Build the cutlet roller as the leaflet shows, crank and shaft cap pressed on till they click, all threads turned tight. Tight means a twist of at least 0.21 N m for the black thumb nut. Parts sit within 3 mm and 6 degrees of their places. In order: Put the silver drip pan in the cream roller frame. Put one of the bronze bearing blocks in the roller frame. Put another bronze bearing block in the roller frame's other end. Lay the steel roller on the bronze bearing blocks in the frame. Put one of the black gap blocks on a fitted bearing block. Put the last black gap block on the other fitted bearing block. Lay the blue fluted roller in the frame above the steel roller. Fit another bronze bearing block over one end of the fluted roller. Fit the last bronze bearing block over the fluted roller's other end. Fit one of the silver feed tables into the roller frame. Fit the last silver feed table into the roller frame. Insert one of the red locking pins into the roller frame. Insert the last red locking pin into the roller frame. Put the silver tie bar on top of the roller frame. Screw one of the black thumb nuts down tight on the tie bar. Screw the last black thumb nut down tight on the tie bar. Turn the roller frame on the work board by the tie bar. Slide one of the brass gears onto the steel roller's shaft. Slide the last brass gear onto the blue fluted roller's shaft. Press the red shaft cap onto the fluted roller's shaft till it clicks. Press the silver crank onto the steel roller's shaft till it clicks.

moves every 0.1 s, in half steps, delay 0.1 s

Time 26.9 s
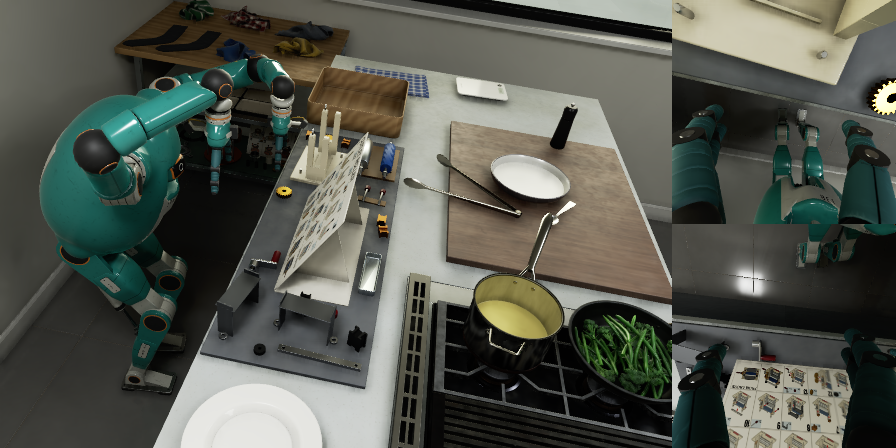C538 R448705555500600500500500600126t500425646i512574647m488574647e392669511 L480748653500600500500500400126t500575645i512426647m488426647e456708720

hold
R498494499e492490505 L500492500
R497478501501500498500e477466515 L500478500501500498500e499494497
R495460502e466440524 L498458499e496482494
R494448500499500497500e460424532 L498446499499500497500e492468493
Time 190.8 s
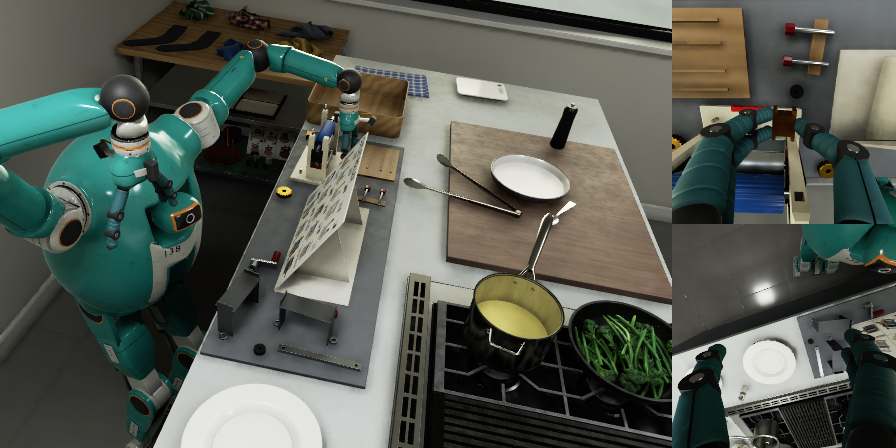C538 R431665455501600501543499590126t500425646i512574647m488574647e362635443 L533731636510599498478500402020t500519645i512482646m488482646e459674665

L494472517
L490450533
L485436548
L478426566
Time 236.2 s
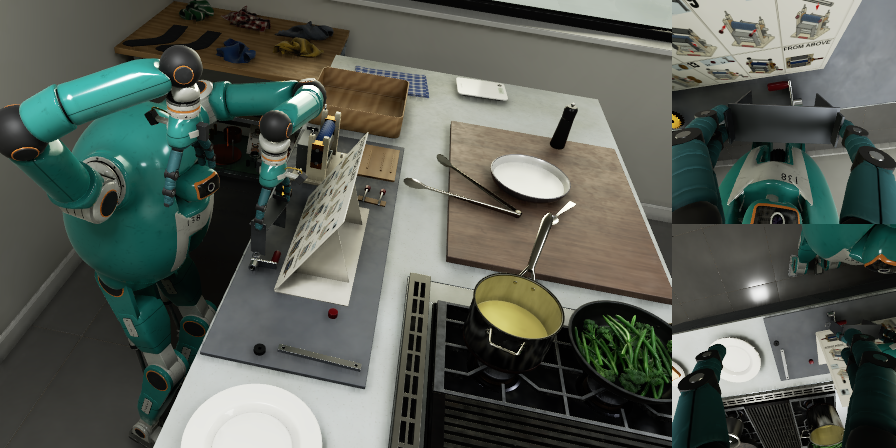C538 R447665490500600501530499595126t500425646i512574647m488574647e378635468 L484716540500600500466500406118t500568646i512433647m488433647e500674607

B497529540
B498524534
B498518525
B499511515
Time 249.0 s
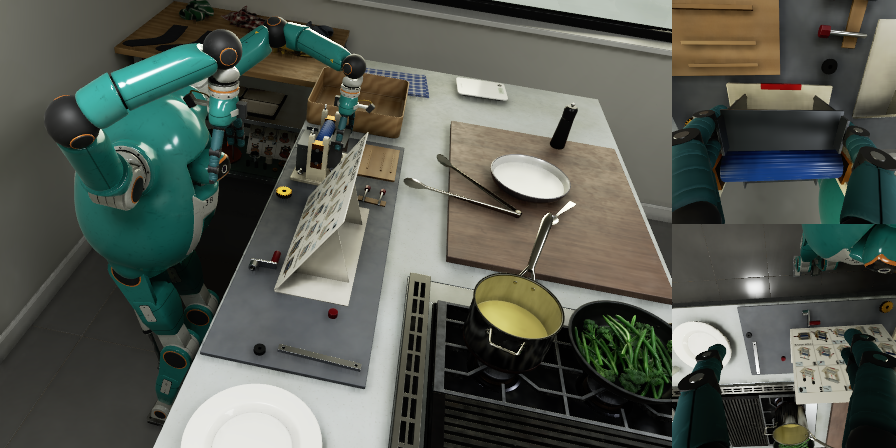C538 R460665510501600501518499598126t500425646i512574647m488574647e396635481 L529729655498600493477493403120t500568646i512432646m488432647e469668701

L498512499
L500508500
hold
hold
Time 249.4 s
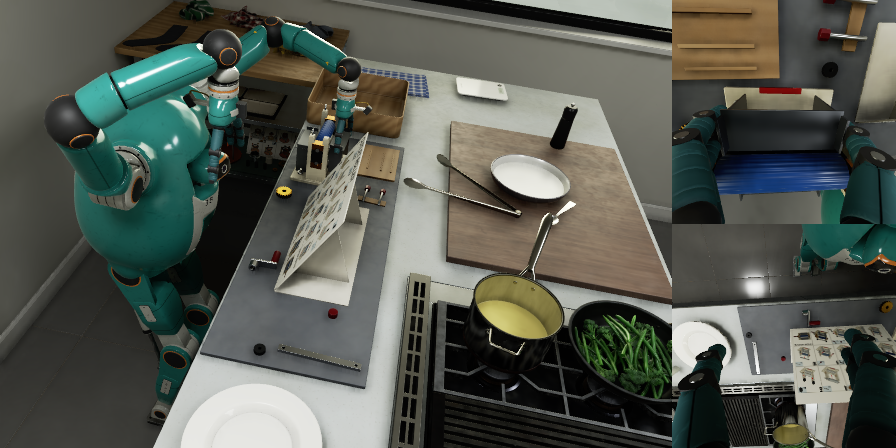C538 R459665511501600501518499598126t500425646i512574647m488574647e396635481 L529731655502600492477493403120t500568646i512432646m488432647e468668702

hold
hold
L500500500
L503502499501500503500
L503506499500500504500
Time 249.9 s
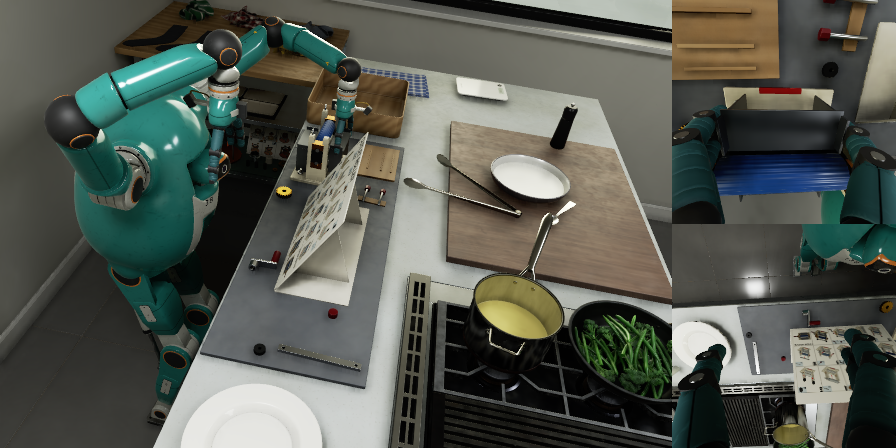C538 R459665511501600501518499598126t500425646i512574647m488574647e396635481 L529732655502600492477493403120t500568646i512432646m488432647e468669702

L501510498500500504500
L500512500
L500512500
L500512500
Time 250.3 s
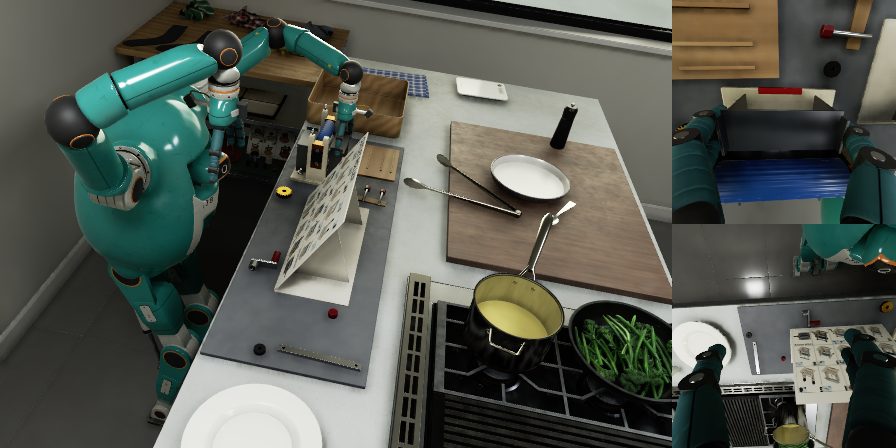C538 R460665510501600501518499598126t500425646i512574647m488574647e396635481 L529734654499600493477493403120t500568646i512432646m488432647e469669701

L500512500
L500510500
L500506500
L498504499
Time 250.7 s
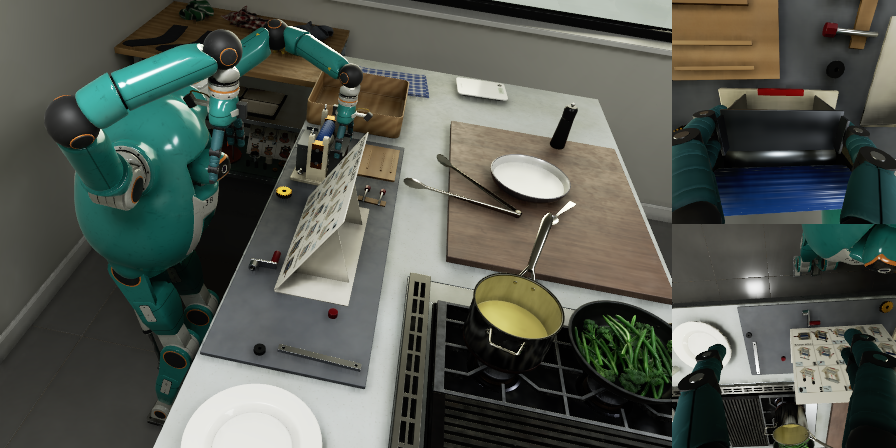C538 R460665510501600501518499598126t500425646i512574647m488574647e396635481 L529736655499600493477493403120t500568646i512432646m488432647e470670701

hold
L500500500
hold
Lt500484503i500514503m500514503
Lt500495501i500505501m500505501
Lt500501500i500499500m500499500
Lt500502500i500498500m500498500
Lt500503501i500497501m500497501
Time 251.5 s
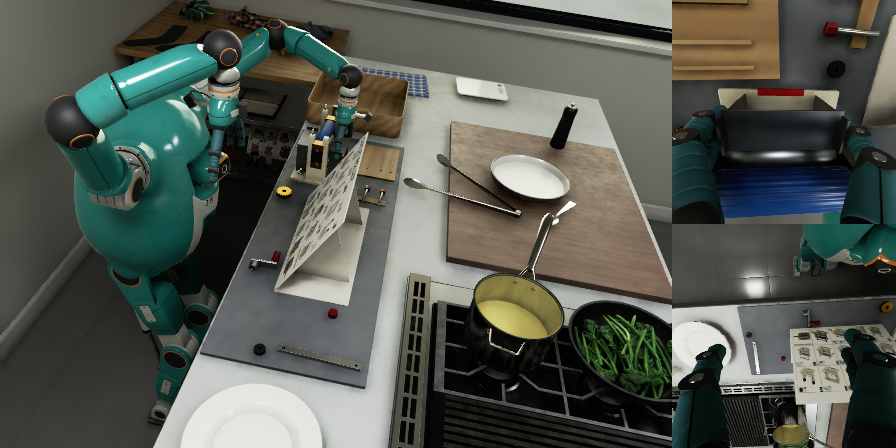C538 R460665510500600501518499598126t500425646i512574647m488574647e396635481 L529736654499600493477493403123t500571645i512430646m488430646e470670701

Lt500503501i500497501m500497501
Li500498500m500498500
Lm500499500
hold
L500496500
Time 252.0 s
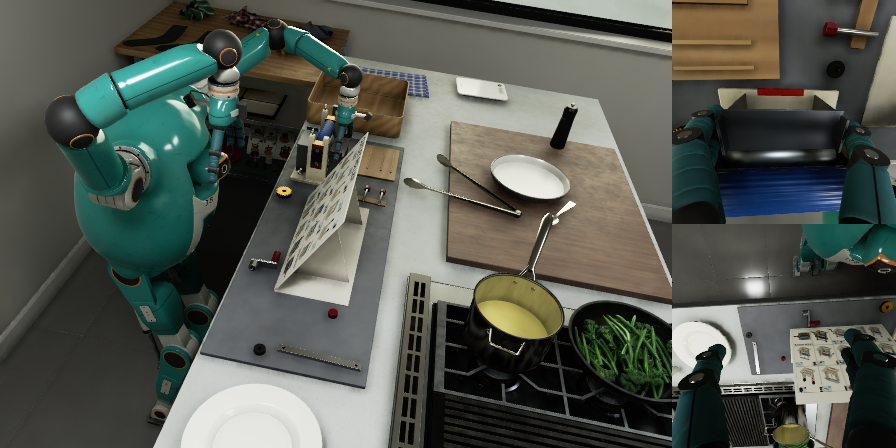C538 R460665510501600501518499598126t500425646i512574647m488574647e396635481 L529736654499600493477493403126t500575646i512427646m488426646e470670701

L500488500
L500474500m500501500
L500462500i500499500
L500464500
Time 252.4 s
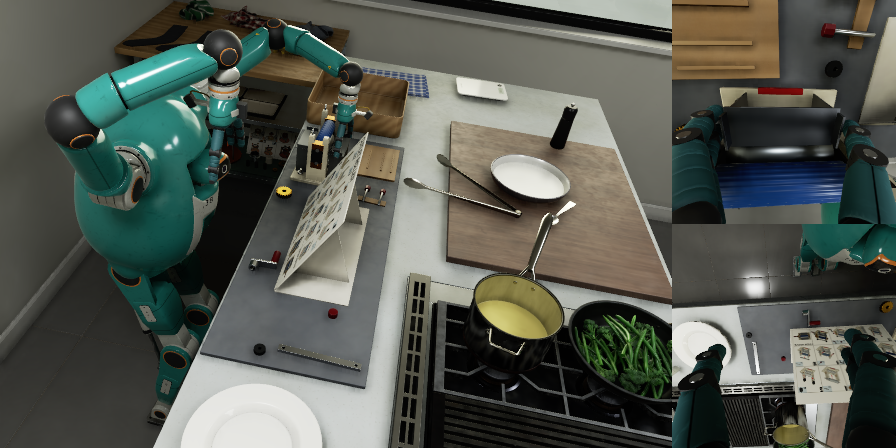C538 R460665510500600501518499598126t500425646i512574647m488574647e396635481 L529734654499600493477493403126t500574646i512427646m488426646e469669701

L500476500
L500488500i500501500
L503494499
hold
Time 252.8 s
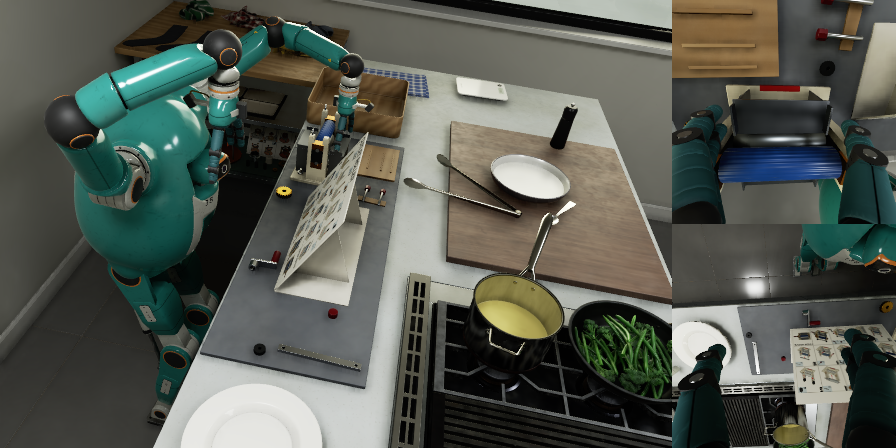C538 R460665510501600501518499598126t500425646i512574647m488574647e396635481 L529728654499600493477493403126t500574646i512426646m488427646e469668701

hold
hold
L498486499500498500500t500492499i500510500m500509500e497488497
L500468500t500489499i500514500m500512500
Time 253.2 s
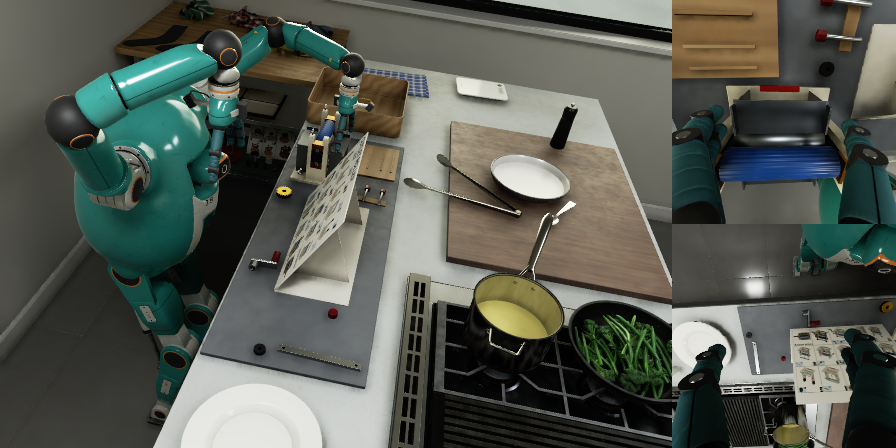C538 R460665510500600501518499598126t500425646i512574647m488574647e396635481 L529727654499600493477493403126t500574646i512427646m488427647e469668701

L500444500502490501500t500490499i500513500m500512500
L500428500502480501500t500492499i500512500m500511499
L503416497502468501500t500493500i500513500m500512500
L509418493503456503500t500493500i500513500m500512500
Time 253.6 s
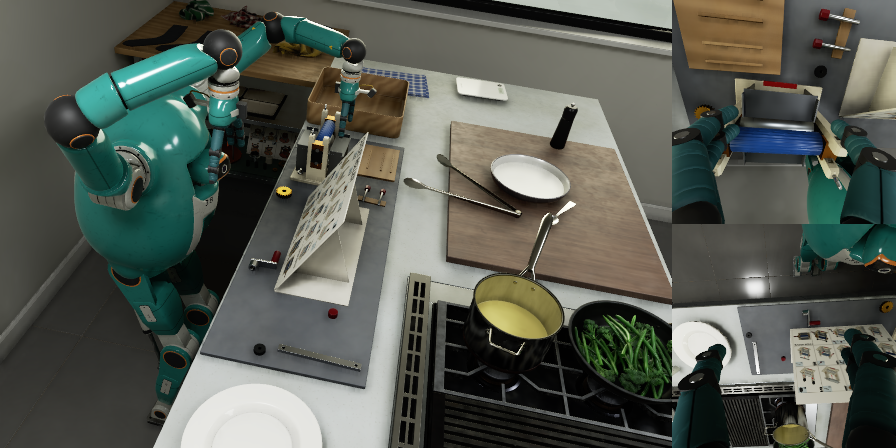C538 R460665510501600501518499598126t500425646i512574647m488574647e396635481 L529714654500600493488493401100t500561645i512445646m488443646e468664700

L518448485503444503500t500493500i500513500m500513500
L530486477503438503500t500492500i500513500m500512500
L541528468503436503500t500492500i500512500m500512500e534494459
L551558459503436503500t500491500i500512500m500512500e541502453
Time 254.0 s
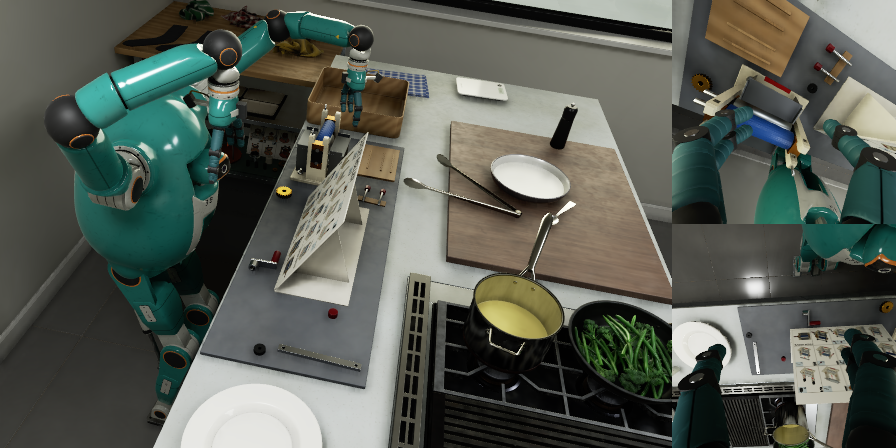C538 R459665510500600501518499598126t500425646i512574647m488574647e396635481 L534706650500600495530495405076t500552645i512460646m488458646e472660694

L555574454504436501500t500491500i500512500m500512500
L557582455504436501500t500490500i500512500m500512500
L557582455503436499500t500490500i500506500m500512500
L557582455503436499500t500488500i500505500m500505500
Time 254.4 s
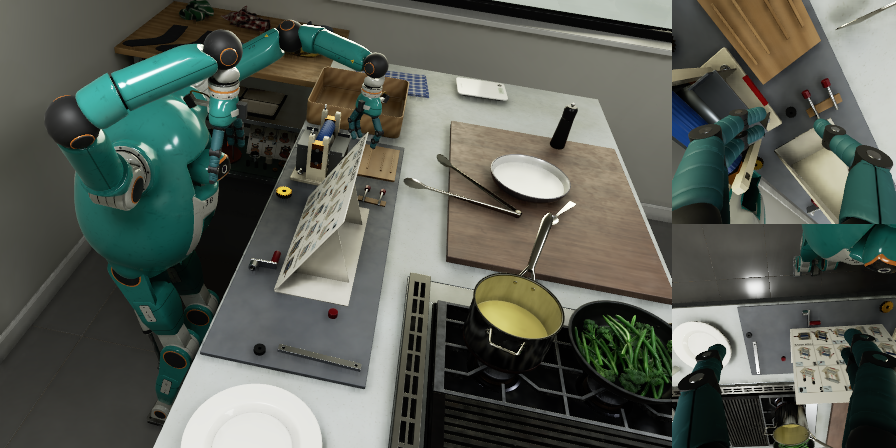C538 R460665510501600501518499598126t500425646i512574647m488574647e396635481 L546722641499600497571499430051t500541646i512474646m488472647e482663683

L557580455503436499500t500488500i500503500m500505500
L557580455503436499500t500488500i500503500
L551572459503442499500t500498500i500502500m500503500
L542562467503452499500t500493498i500508498m500507498
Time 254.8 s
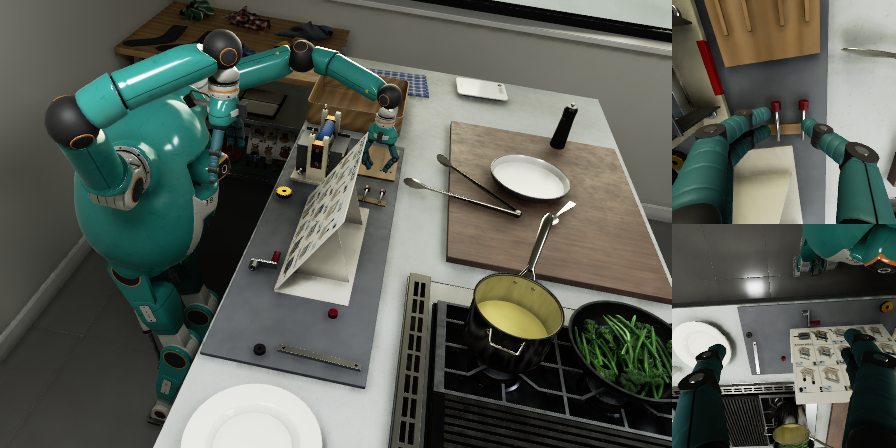C538 R460665510501600501518499598126t500425646i512574647m488574647e396635481 L559739631500600499595500470032t500527646i512478646m488478647e492672668

L531542475503466499500t500498500i500501500m500501500
L519526484501478498500t500491498i500504499m500505499
L509512493t500499501i500497501m500497501
L503506499500496500500t500500501i500497501
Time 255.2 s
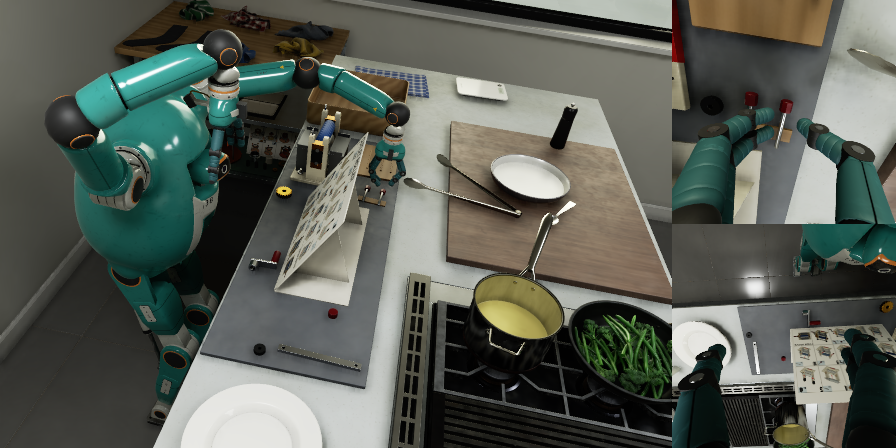C538 R460665510501600501518499598126t500425646i512574647m488574647e396635481 L565747626500600500600500493023t500521644i512482646m488482646e497679657

hold
hold
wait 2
L500504500
L500508500
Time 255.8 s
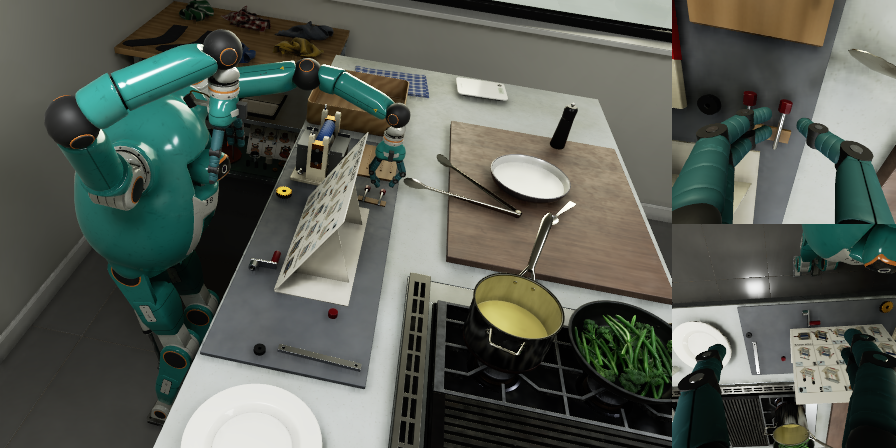C538 R460665510501600501518499598126t500425646i512574647m488574647e396635481 L565748626500600500600500494027t500523646i512479647m488479647e497680656

L502516501
L502520501
L501524503498500499500
L501524503
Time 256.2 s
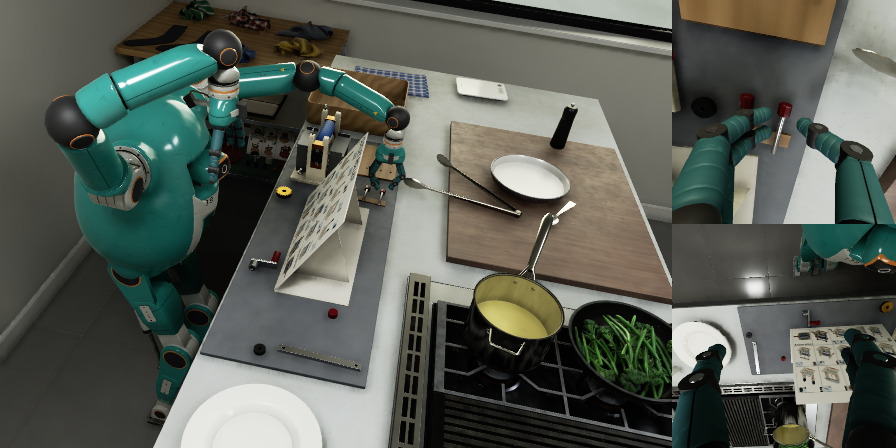C538 R460665510500600501518499598126t500425646i512574647m488574647e396635481 L565751627500600500600500494027t500523646i512479647m488479647e498682656

L501524503
L502522501
L502516501
L500510500
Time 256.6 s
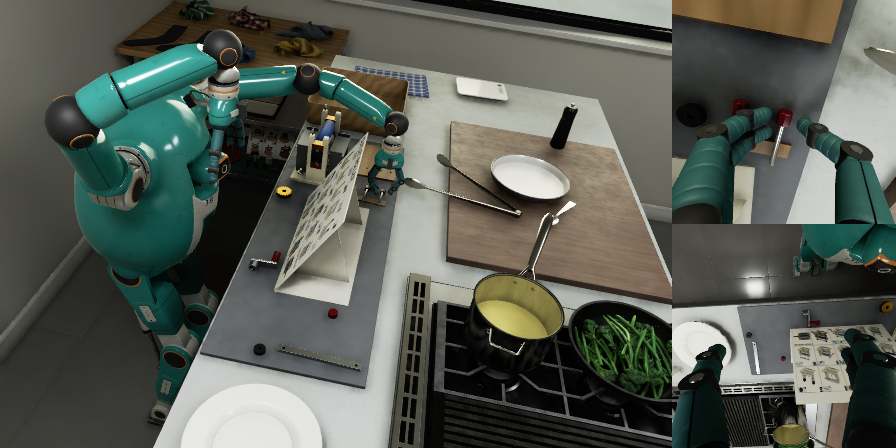C538 R460665511501600501518499598126t500425646i512574647m488574647e396635481 L565756627500600499600500494027t500523646i512479647m488479647e498684656

L500506500
hold
hold
hold
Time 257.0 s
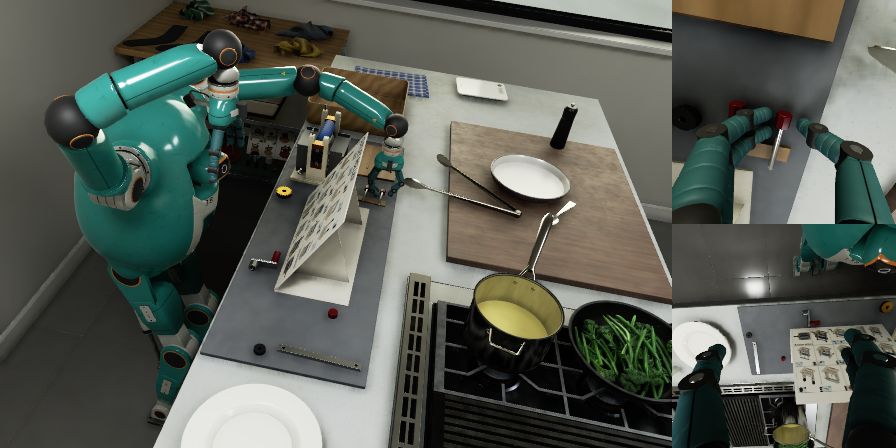C538 R459665510501600501518499598126t500425646i512574647m488574647e396635481 L566757627501600499600499494027t500523646i512479647m488479647e498685656

Lt500495500i500505500m500505500
hold
Lt500494500i500505500m500505500
Lt500494500i500505500m500505500
Lt500494499i500505500m500505500
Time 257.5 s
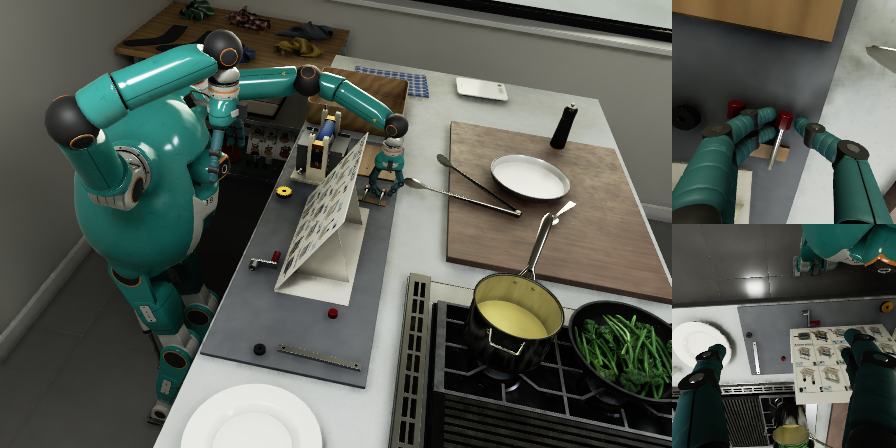C538 R460665510500600501518499598126t500425646i512574647m488574647e396635481 L566757627501600499600499494019t500520646i512483647m488484647e498685656

Lt500498499i500501500m500501500
L497504501t500491497i500505498m500505498
Lt500485494i500509496m500509496
Lt500481492i500513495m500513495
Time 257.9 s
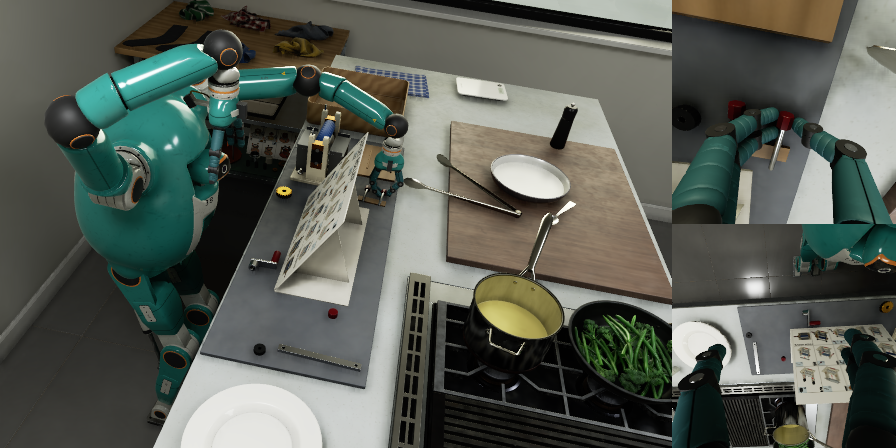C538 R460665510500600501518499598126t500425646i512574647m488574647e396635481 L566757627501600499600499494013t500516645i512486646m488487646e498685656

Lt500483493i500513495
L497500501t500484493
L499494502
L500484500
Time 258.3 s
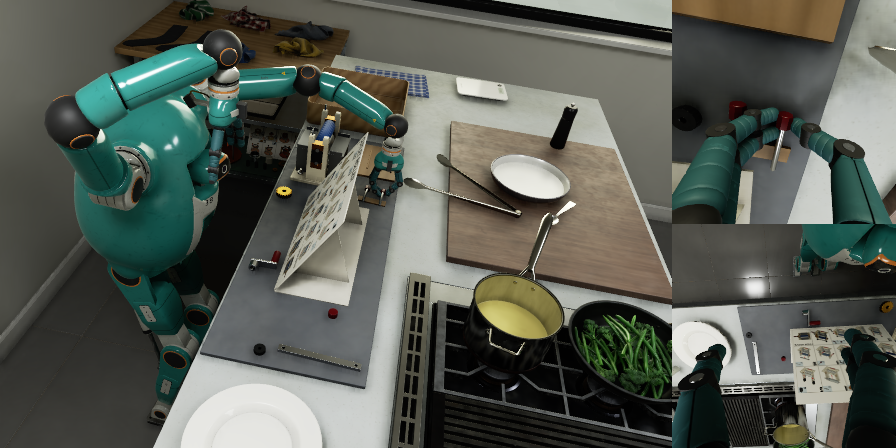C538 R460665510500600501518499598126t500425646i512574647m488574647e396635481 L565757627500600499600500494011t500515645i512487646m488488646e498685657

L500468500498504499500
L498458506498512499500
L496450516500522500500
L492450529502536501500e487464523
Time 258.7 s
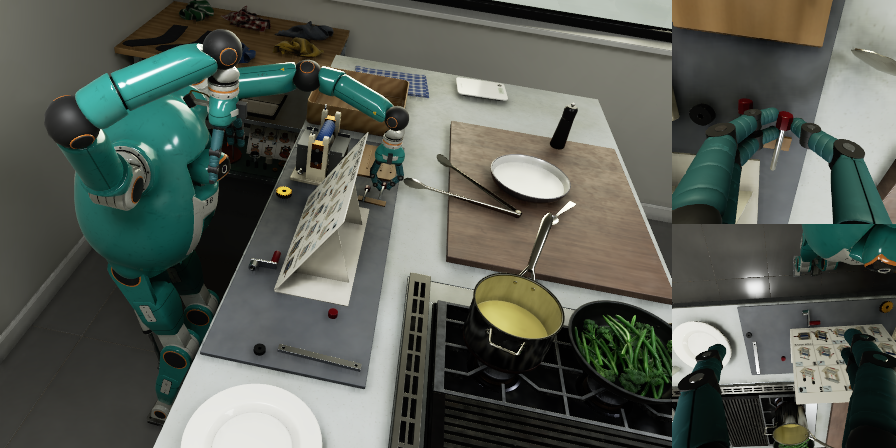C538 R459665510501600501518499598126t500425646i512574647m488574647e396635481 L565750628501600499599499488010t500515645i512487646m488488646e497682658

L484452543500548500500e483464541
L480456554500556500500
L477458562500560500500
L476464566502562501500
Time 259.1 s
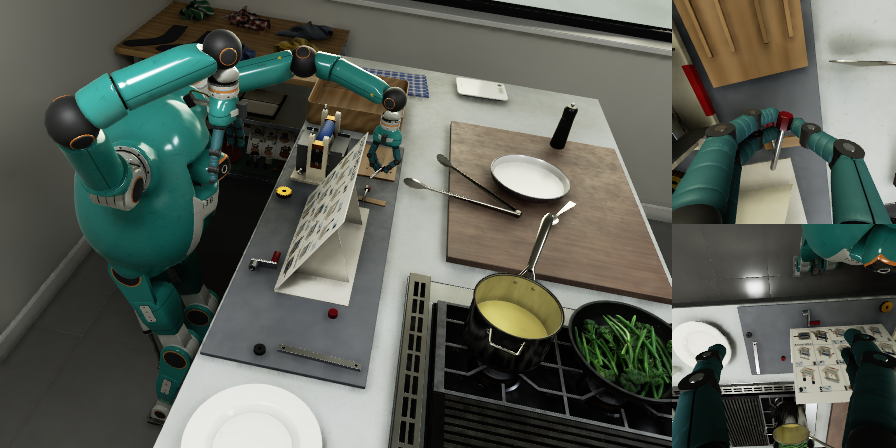C538 R459665510501600501518499598126t500425646i512574647m488574647e396635481 L562740638501600499588499452010t500515645i512487646m488488646e494675666

L476464566501562503500
L476464566499562502500
L476464566500562500500
L476464566500562500500
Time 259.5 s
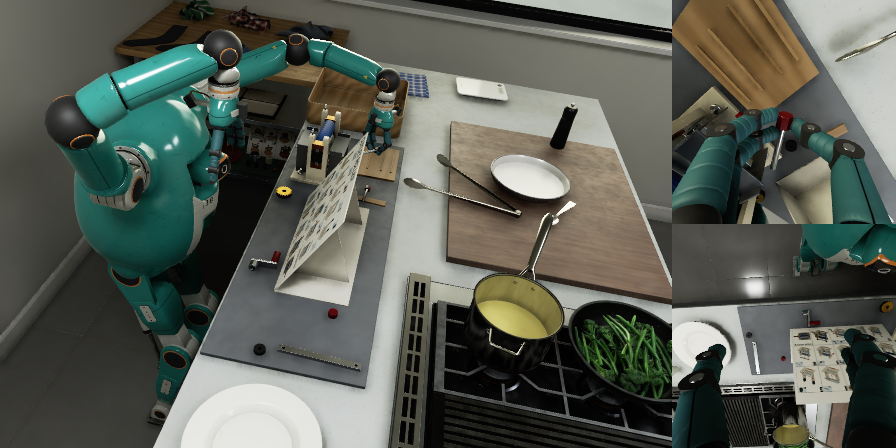C538 R460665510500600501518499598126t500425646i512574647m488574647e396635481 L556732652500600499557499418010t500515645i512487646m488488646e488671678

L476464566499562502500
L477468562501558503500
L480470554502552501500
L485476541500540500500e479490522
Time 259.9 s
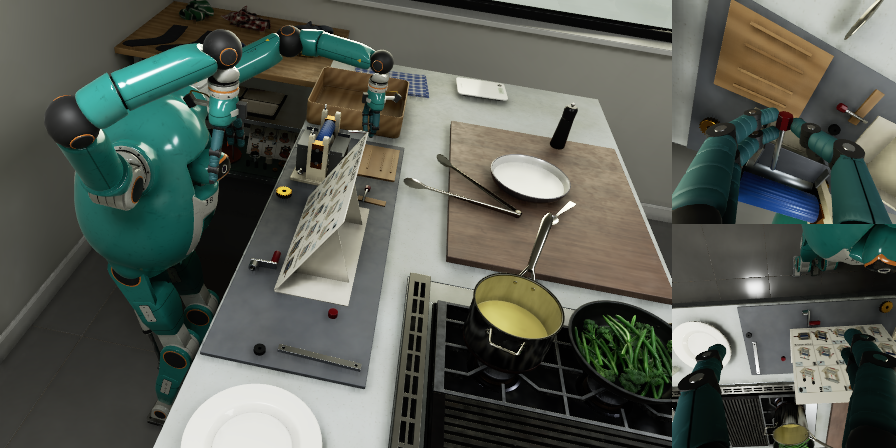C538 R460665511501600501518499598126t500425646i512574647m488574647e396635481 L551725666500600500516500401010t500515645i512487646m488488646e481669688

L490484528500526500500e484490513
L494492515502516501500
L498498506
hold
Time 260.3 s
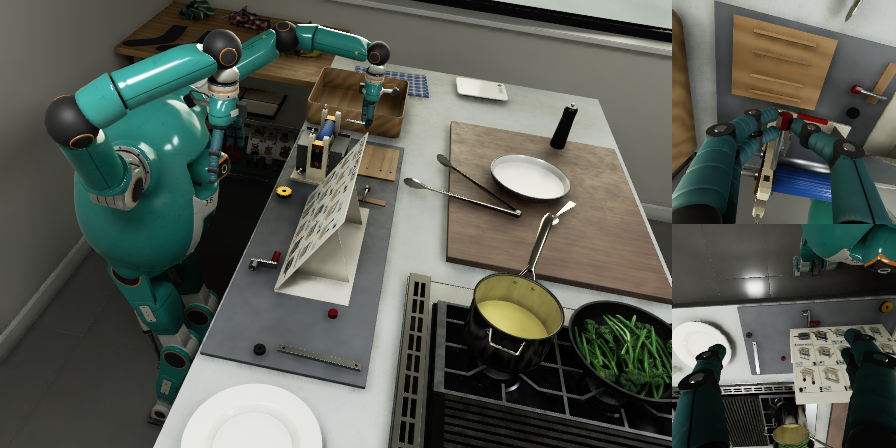C538 R459665511501600501518499598126t500425646i512574647m488574647e396635481 L549722672500600501498501400010t500515645i512487646m488488646e478668692

hold
L500498500
hold
L500500500
hold
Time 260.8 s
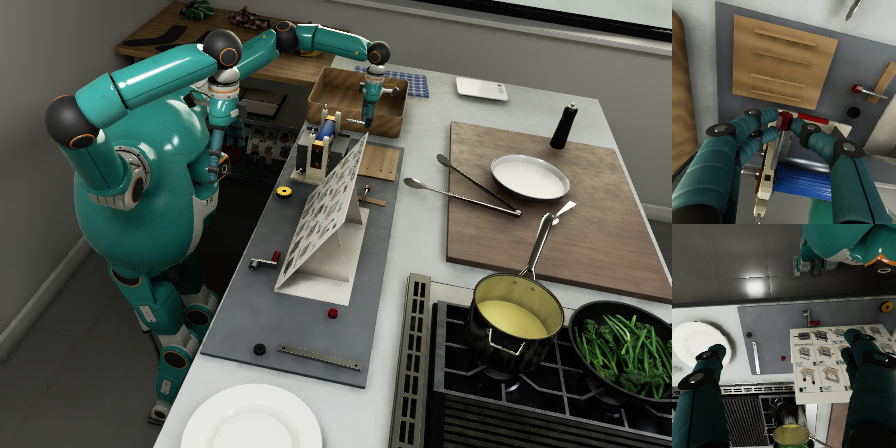C538 R460665510501600501518499598126t500425646i512574647m488574647e396635481 L549722672500600501498501400010t500515645i512487646m488488646e478667692

hold
L497500501498502499500
L492500504498504499500
L488500504500506500500i500514494
L486500503500504500500
L489498502
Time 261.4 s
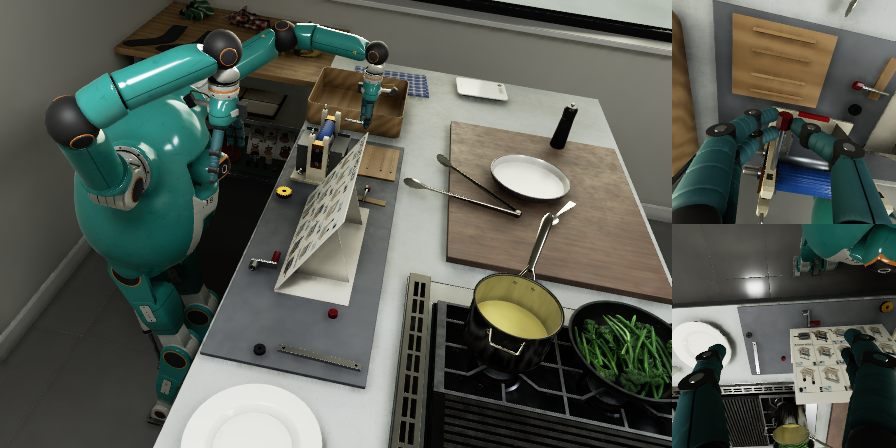C538 R460665511501600501518499598126t500425646i512574647m488574647e396635481 L547722672500600500495500400010t500515645i512487646m488488646e476667693

L493498502
hold
L497500501
hold
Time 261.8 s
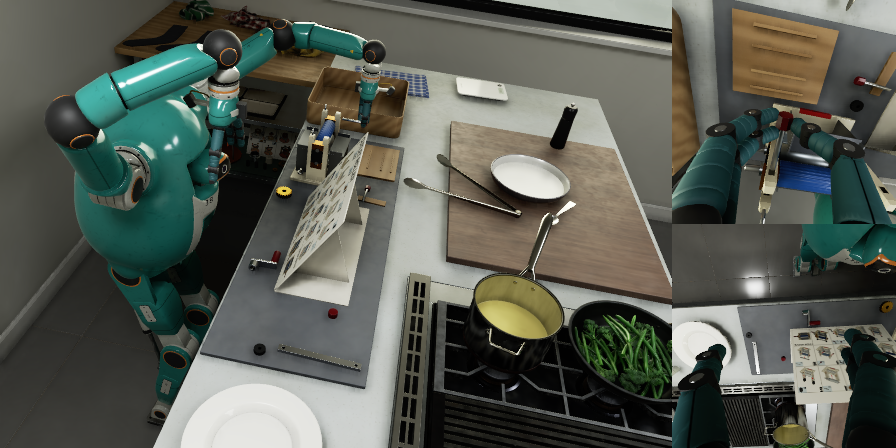C538 R460665510501600501518499598126t500425646i512574647m488574647e396635481 L546722672501600500495500400010t500515645i512487646m488488646e475667695

hold
hold
L498500499
L496500500
L493500502
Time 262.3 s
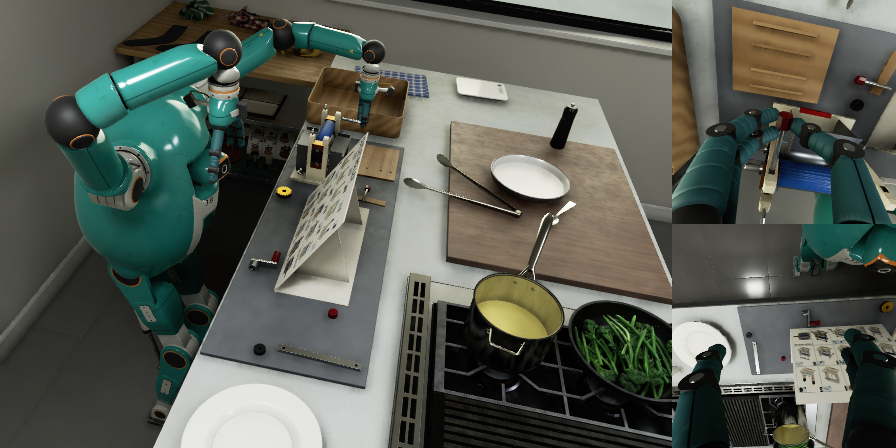C538 R460665510500600501518499598126t500425646i512574647m488574647e396635481 L545722673500600500495500400010t500515645i512487646m488488646e475667695

L490500503499500502500
L490500503
L490500503
L493500502
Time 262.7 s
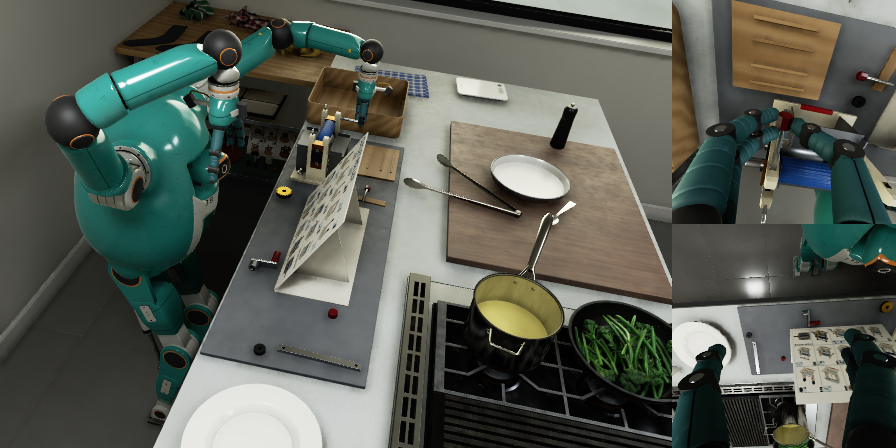C538 R460665510501600501518499598126t500425646i512574647m488574647e396635481 L543722673500600500495500400010t500515645i512487646m488488646e473667696

L495500502t500485494
hold
L498500499
hold
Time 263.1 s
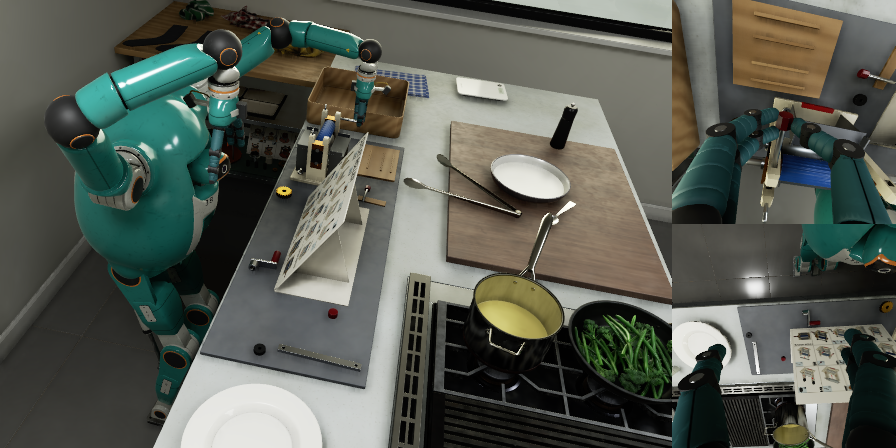C538 R460665510501600501518499598126t500425646i512574647m488574647e396635481 L542722673500600500495500400010t500515645i512487646m488488646e472667698

hold
L496498500
L490498503
L481500506
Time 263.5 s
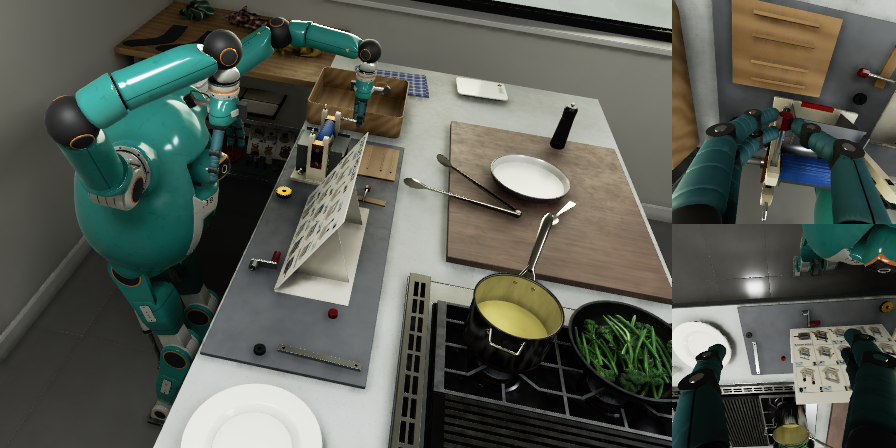C538 R460665510500600501518499598126t500425646i512574647m488574647e396635481 L541722673500600500495500400010t500515645i512487646m488488646e472667698

L475500506
L472500507
L474500507
L479500505
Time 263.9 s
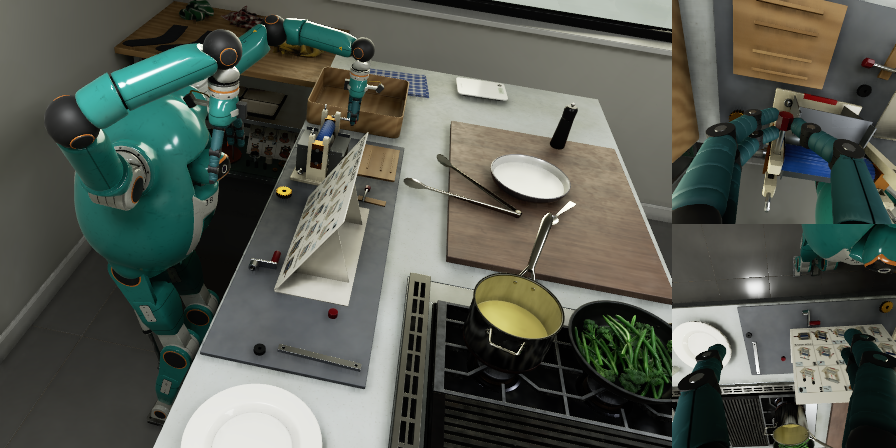C538 R459665511501600501518499598126t500425646i512574647m488574647e396635481 L536722675500600500495500400010t500515645i512487646m488488646e468667701

L483500505
L489500502
L493500502
hold
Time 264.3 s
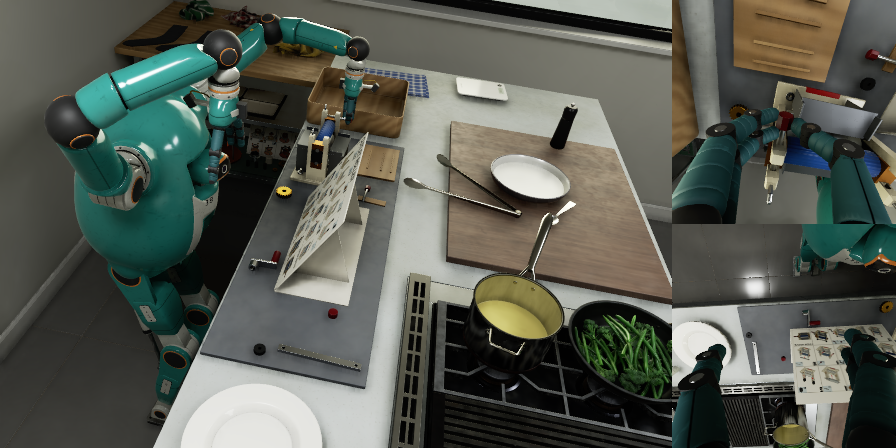C538 R460665510500600501518499598126t500425646i512574647m488574647e396635481 L533722675500600500495500400010t500515645i512487646m488488646e465667704

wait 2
Lt500492497i500507497m500506498
Lt500501500i500501500m500501500
Lt500501500i500499500m500499500
Lt500502500i500497500m500497500
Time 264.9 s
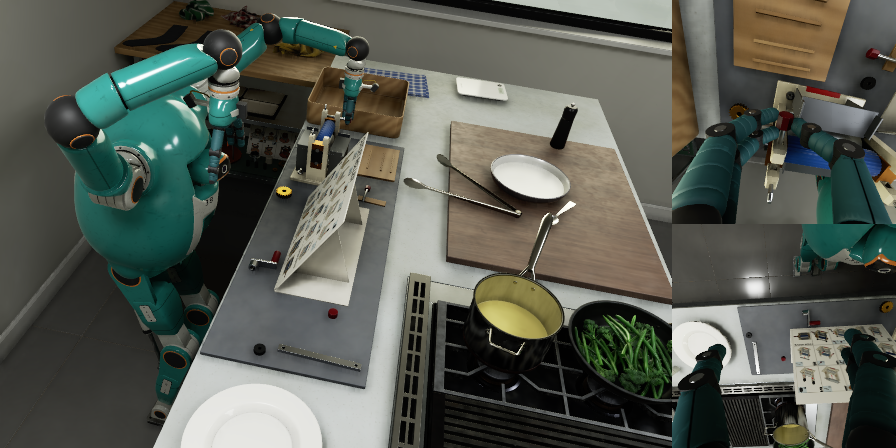C538 R460665510501600501518499598126t500425646i512574647m488574647e396635481 L533722676500600500495500400012t500516646i512487646m488488646e465667704

Lt500503500i500496500m500496500
Lt500505500i500494500m500493500
Lt500504500
hold
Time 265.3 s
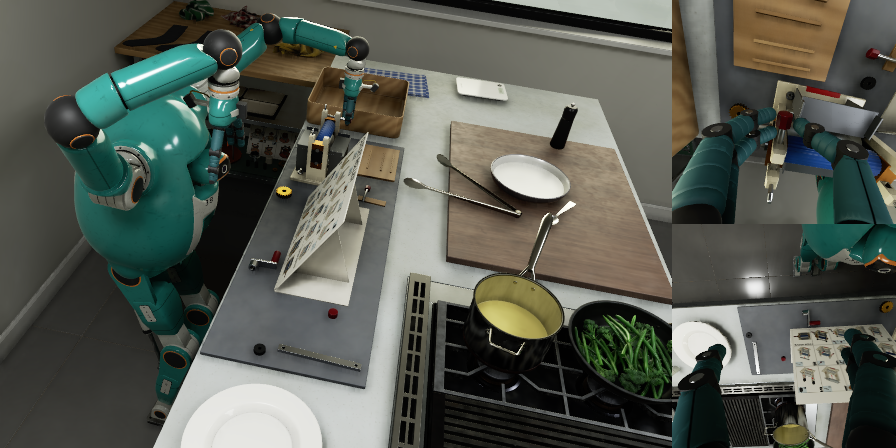C538 R460665510501600501518499598126t500425646i512574647m488574647e396635481 L533722676500600500495500400020t500520646i512483646m488484646e465667704

Lm500498500
hold
Lm500499500
hold
L502500501
L504500500
L511500498
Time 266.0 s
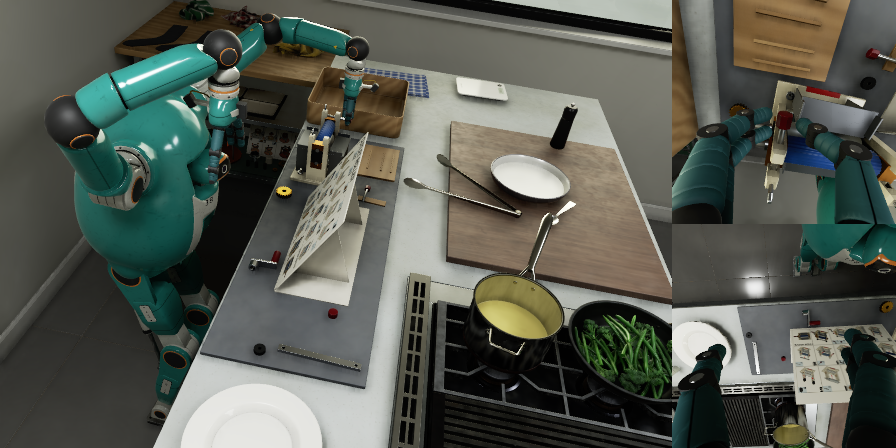C538 R460665510501600501518499598126t500425646i512574647m488574647e396635481 L533722676500600500495500400026t500522646i512479646m488479646e465667704

L520500497
L525500503
L521500512
L515500518
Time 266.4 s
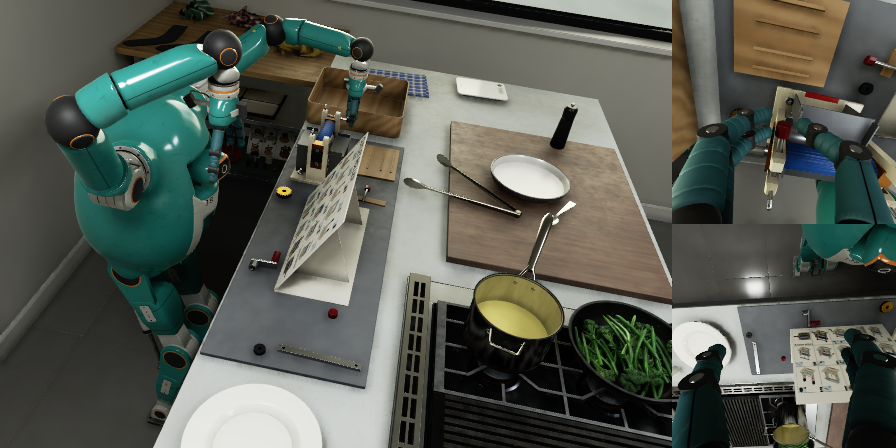C538 R460665510501600501518499598126t500425646i512574647m488574647e396635481 L537722675499600500495500400026t500522646i512479646m488479646e468667702

L504500523
L493500519
L487500512
L485500507
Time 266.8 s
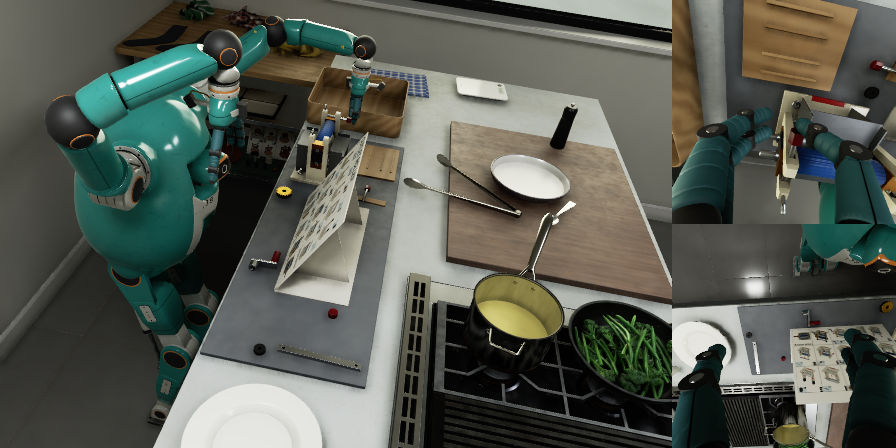C538 R460665511501600501518499598126t500425646i512574647m488574647e396635481 L538722680499600499495499400026t500522646i512479646m488479646e468668702

L483500505
L484500503
L484498503
L489498502
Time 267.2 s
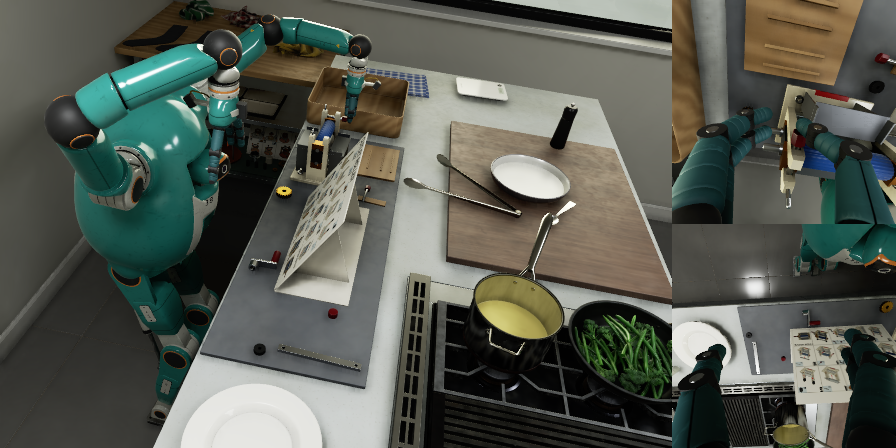C538 R460665510501600501518499598126t500425646i512574647m488574647e396635481 L534722681500600500495500400026t500522646i512479646m488479646e465668705

L495500502
L498500499
L498500499
hold
hold
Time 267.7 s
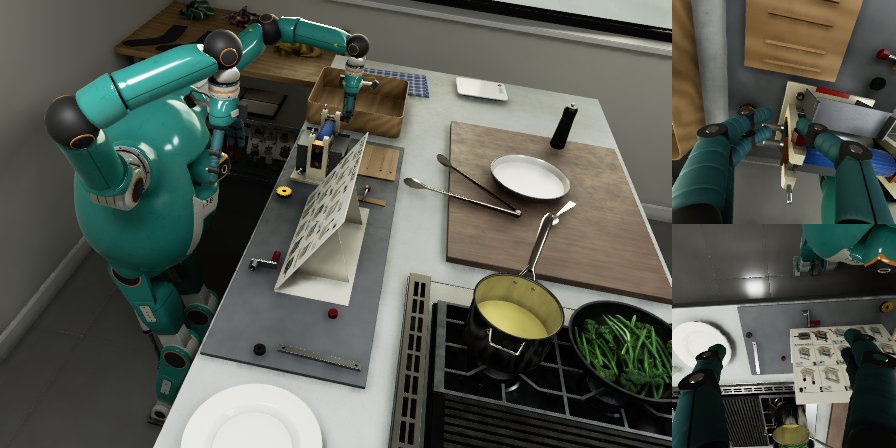C538 R460665510500600501518499598126t500425646i512574647m488574647e396635481 L533722681500600500495500400026t500522646i512479646m488479646e463668706

L503500499
L507496498
L511486498
L514472497e509486486
L510458497
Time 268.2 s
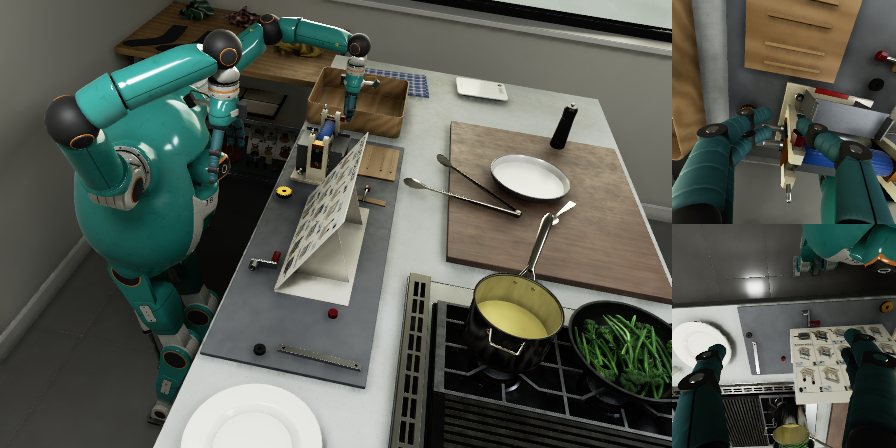C538 R459665511501600501518499598126t500425646i512574647m488574647e396635481 L534720681499600500495500400026t500522646i512479646m488479646e465668705

L504450500
L502456501
L500472500
L500486500
